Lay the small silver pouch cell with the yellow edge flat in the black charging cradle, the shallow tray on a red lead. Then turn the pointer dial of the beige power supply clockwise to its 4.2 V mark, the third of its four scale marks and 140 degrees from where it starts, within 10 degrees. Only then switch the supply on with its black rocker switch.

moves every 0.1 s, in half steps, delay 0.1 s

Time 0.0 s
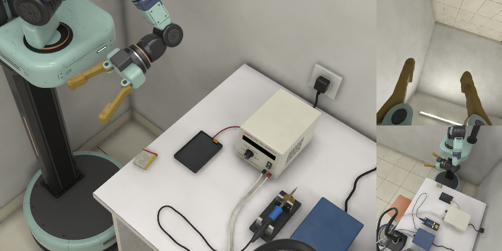C552 R455694410428529437567505426100e466637456

hold
R498500501501502498500
R495504505504504493500
R489512510509510484500
R483520518512518472500
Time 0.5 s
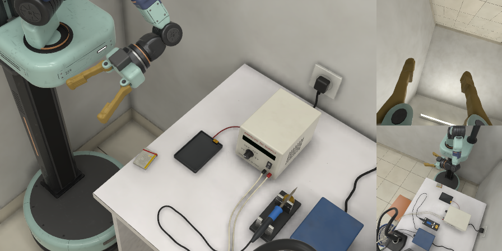C552 R454694411428533439565504424100e465637456

R482528528515526459500
R487532540518534447500
R500532548519540439500
R517528552517544430500
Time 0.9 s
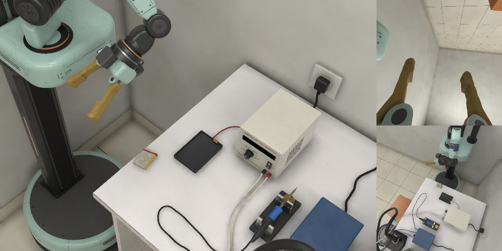C552 R451701419435567463545494411100e454628455

R536522551513548423500
R552508545510550418500
R565492534506550417500
R573476522503552418500
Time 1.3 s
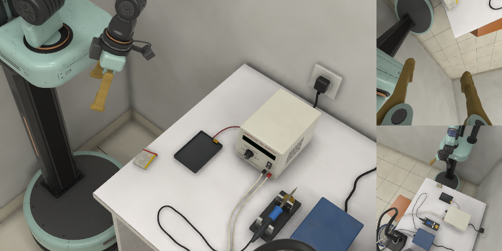C552 R459704428470594484509486401100e442621457

R572462509500550421500
R565452497496546429500
R553448487496542439500
R540450484497534449500
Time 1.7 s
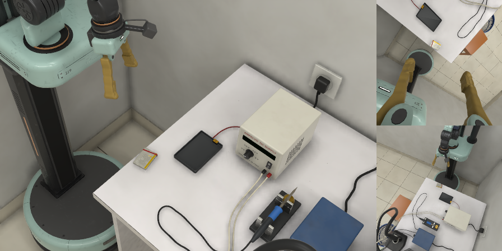C552 R474695429519597485467491406100e427618465

R527458484496526462500
R516472488497518474500
R508486492497510487500
hold
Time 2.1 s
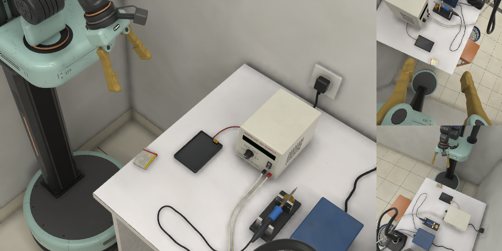C552 R479687426539589477450500413100e420618471

hold
hold
hold
R500508500e500508500
R500518500e500518500
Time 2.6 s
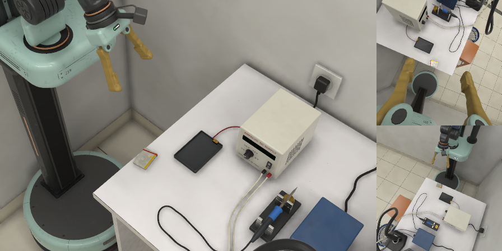C552 R479687426539589477450500414100e419618471

R500526500e499528502
R500534500e499536502
R500542500e500542500
R500550500e502544499
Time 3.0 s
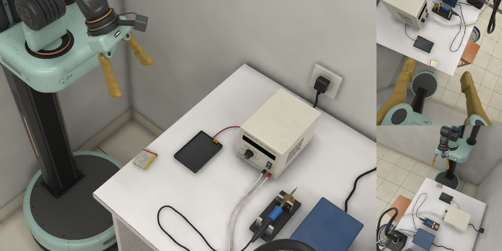C552 R479693426539589477450500414100e420623471

R500554500e502544499
R498550499e502544499
R498544499e500542500
R500542500e500542500
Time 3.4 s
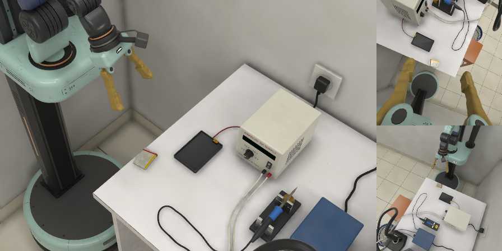C552 R479704426539589477450500414100e420633471

R500542500e500542500
R500540500e500542500
R500538500e499542502
R500542500e500542500
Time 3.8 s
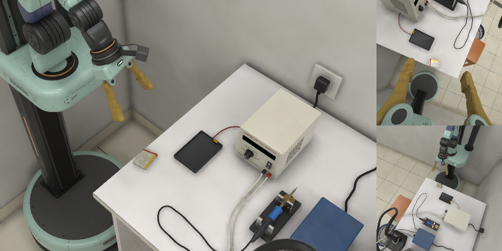C552 R479713426539589477450500414100e420641471

R500542500e500542500
R500542500e500542500
R500540500e500542500
R500542500e500542500
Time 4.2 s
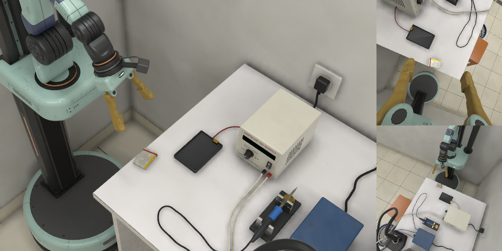C552 R479722426539589477450500414100e420650471

R500540500e500542500
R500542500e500542500
R498542499e500542500
R498542499e500542500
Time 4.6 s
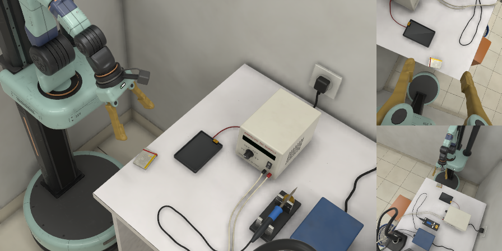C552 R479730426539589477450500414100e420659471

R500540500e500542500
R500540500e500542500
R500540500e500542500
R500542500e500542500
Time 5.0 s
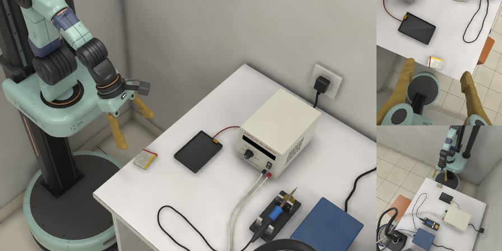C552 R479739426539589477450500414100e420668471

R500542500e500542500
R500542500e500542500
R500536500e499542502
R500528500e497542503
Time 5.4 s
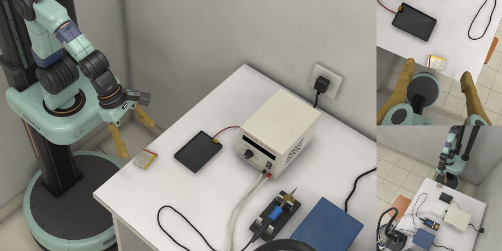C552 R479748426539589477450500414100e420677471

R500518500e498530501
R501510498e500514500
hold
hold
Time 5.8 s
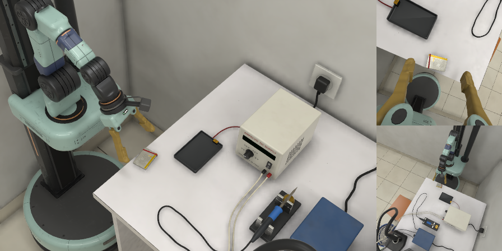C552 R479752426539589477450500414100e419684471

hold
R502506501500500500474
R507514498
R516526496
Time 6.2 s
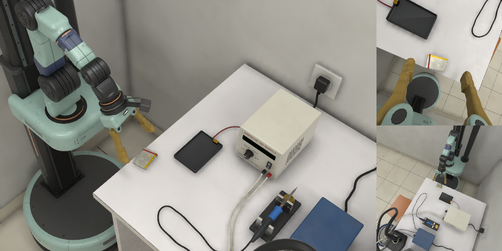C552 R479753426539589477450500414100e420683471

R522536494
R522540494
R518538495
R509528496
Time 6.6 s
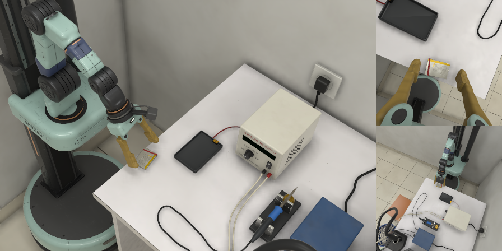C552 R483760425539589477450500414074e425683466

R504516499
R500508500
R500506500
hold
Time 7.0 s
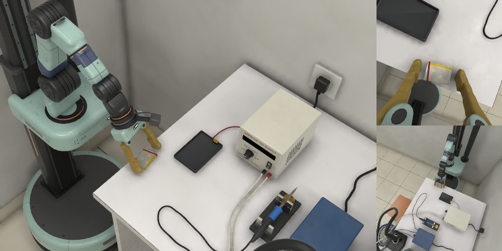C552 R485764424539589477450500414074e428683464

hold
R500502500500500500481
hold
hold
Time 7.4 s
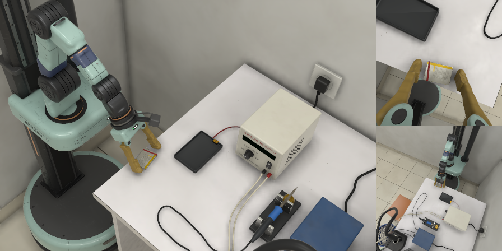C552 R485764424540589477450500414074e428683464

hold
hold
hold
R502500499
R502488499
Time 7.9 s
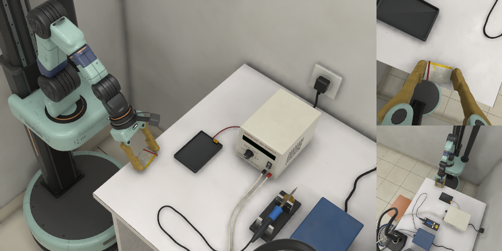C552 R485764424540589477450500414057e428683464

R500472500
R498464499
R500466500
R500478500
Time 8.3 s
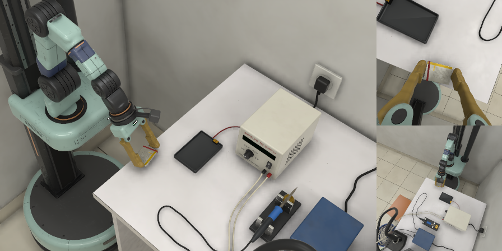C552 R485759424540589477450500414057e426683466

R500492500
hold
hold
R514498502500502500500
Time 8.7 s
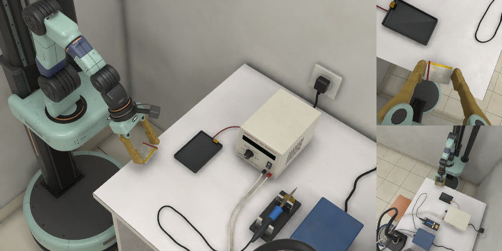C552 R485756424540589477450500414057e425683466

R531496506500504500500
R559494512500508500500
R581494514500512500500
R595496515501516498500
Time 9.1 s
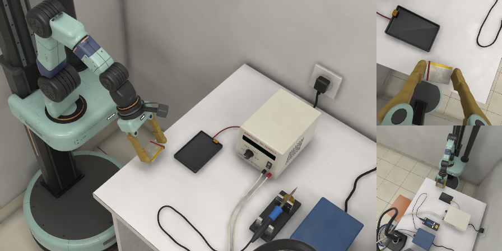C552 R491756425538589475447500415057e429683464

R597500518501516498500
R588504518501514498500
R575508514501510498500
R552506508501506498500
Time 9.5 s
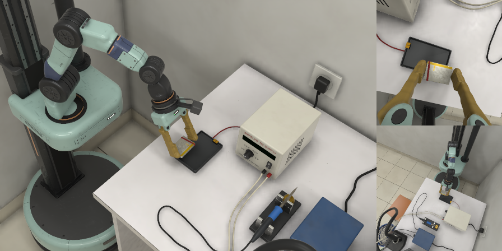C552 R511756429535589471437499422057e444687460

R532504504501504498500
R514502502
hold
R500500500501500498500
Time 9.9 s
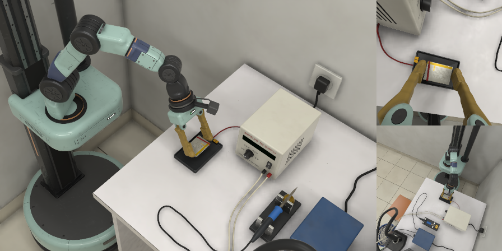C552 R519757430534589470435499424057e451690460

hold
R500500500
R500506500
R500512500
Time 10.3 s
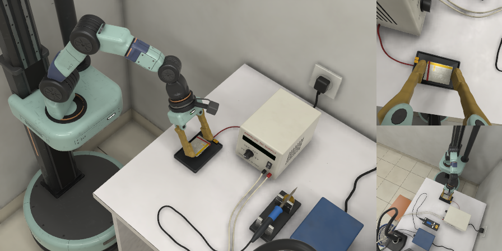C552 R519757430535589470435500424057e451690460

R501520498
R501524498
R500518500
R500508500
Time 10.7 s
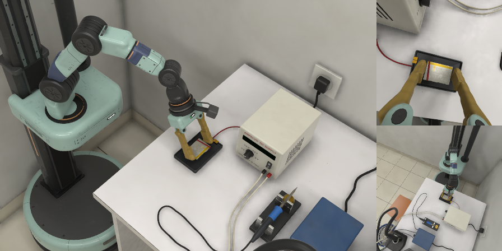C552 R519761430535589470435500424057e452691460

R500504500
hold
hold
hold
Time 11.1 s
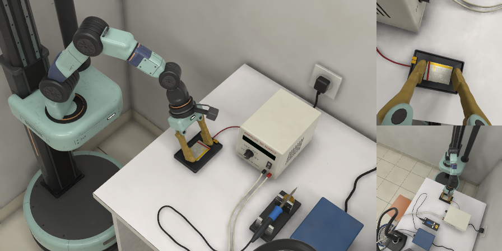C552 R519762430535589470435500424057e453691459

R500500500500500500510
hold
hold
hold
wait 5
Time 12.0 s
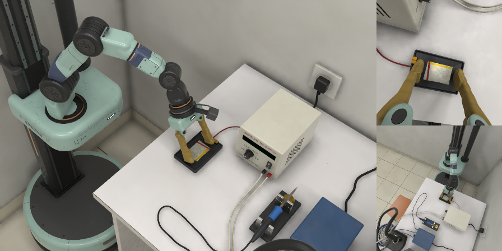C552 R519762430535589470435500424067e453691459

hold
R498492499
R498480499
R502472499505502497500
R510468494517504492500
R513472491528506489500
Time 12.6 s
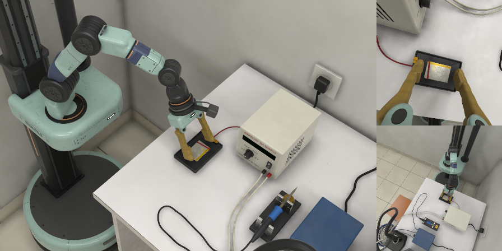C552 R519759430535589471434502425067e452691459

R515480490533508486500
R517488490533508484500
R519492491534508482500
R519492491534506482500
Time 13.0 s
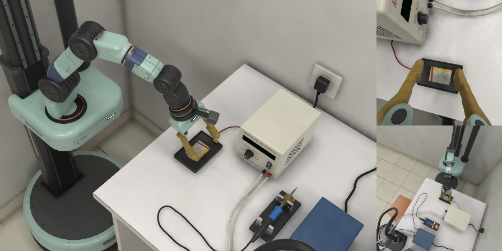C552 R523754428544589492432527432067e452692453

R519490491534506482500
R517492490534508482500
R517492490536508483500
R517492490535508485500
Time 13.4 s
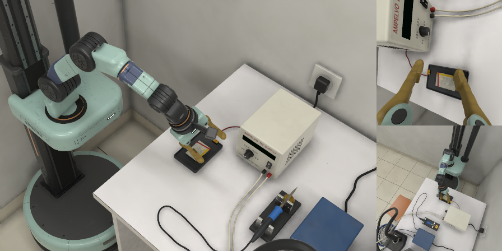C552 R526752426554584509433549444067e452694448

R517494490533508484500
R517496490534508482500
R518494488534506482500
R518494488533506484500
